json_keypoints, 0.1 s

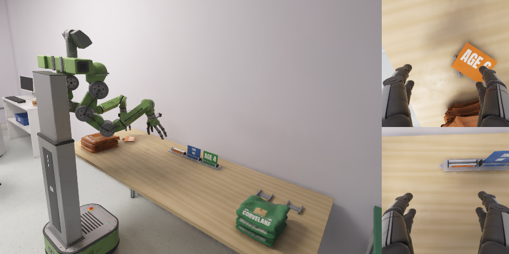R 449 -340 180, 38 0 -93, 0 -100 0, 126, tips 19 -72 147, 18 72 146, -18 72 147, -18 -72 147. L 530 160 103, 9 -1 -100, -28 -96 -2, 126, tips 18 74 147, 18 -74 147, -18 -74 146, -18 74 147. Base. Camera -680 -1510 733, 76 58 -29, 62 -78 6
{"right": {"points": [403.8, -339.5, 290.8, 448.9, -266.8, 179.3, 449.2, -412.9, 179.9], "thumb": [18.5, -72.1, 146.6], "index": [18.4, 72.4, 146.4], "middle": [-18.4, 72.4, 146.8], "ring": [-18.4, -72.1, 147.0]}, "left": {"points": [518.3, 161.4, 222.6, 509.3, 90.3, 101.8, 549.8, 230.6, 104.5], "thumb": [18.4, 74.1, 146.5], "index": [18.4, -74.1, 146.6], "middle": [-18.4, -74.1, 146.4], "ring": [-18.4, 74.1, 146.6]}, "base": [0.0, 0.0, 0.000]}

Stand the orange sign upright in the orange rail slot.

{"right": {"points": [404.0, -339.8, 290.6, 449.1, -267.0, 179.2, 449.4, -413.1, 179.6], "thumb": [18.5, -72.0, 147.2], "index": [18.4, 71.7, 147.1], "middle": [-18.4, 72.1, 146.8], "ring": [-18.4, -71.5, 147.4]}, "left": {"points": [523.4, 129.7, 216.2, 501.7, 61.1, 95.6, 557.9, 195.9, 97.2], "thumb": [18.4, 74.0, 146.6], "index": [18.4, -74.0, 146.7], "middle": [-18.4, -74.0, 146.5], "ring": [-18.4, 74.0, 146.7]}, "base": [0.0, -0.2, 0.000]}
